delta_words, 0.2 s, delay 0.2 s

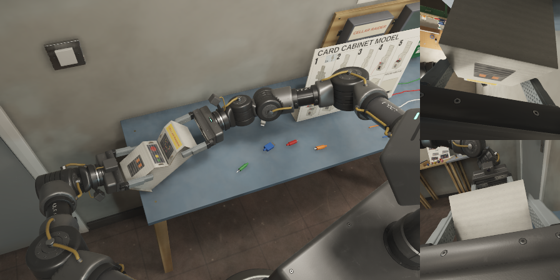R -44 817 544, -89 14 -44, -45 0 89, 95. L -147 872 493, 88 19 43, -44 0 90, 95. Camera 979, 5 83 55, 100 -6 0

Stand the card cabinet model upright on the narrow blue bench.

R right 0 tipaway 0 close 4 L left 5 up 1 near 2 tipaway 0 open 15
